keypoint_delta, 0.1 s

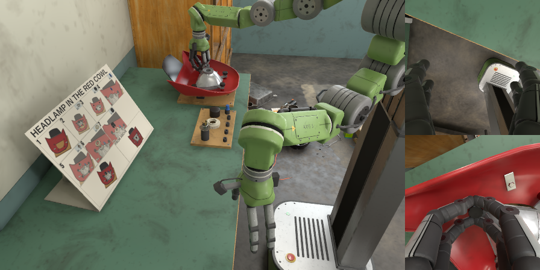R -26 672 1407, 0 100 -1, 87 0 -49, 0, tips 18 -3 145, 18 6 146, -18 6 145, -18 -3 145. L 103 605 462, 0 100 0, -20 0 98, 126, tips 18 74 147, 18 -74 147, -18 -74 147, -18 74 147. Base. Camera 730, -1 61 79, 100 2 0

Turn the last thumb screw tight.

R500500502507499510492499495t500539463i500447441m500447441r500550442 L500500500 B500500500
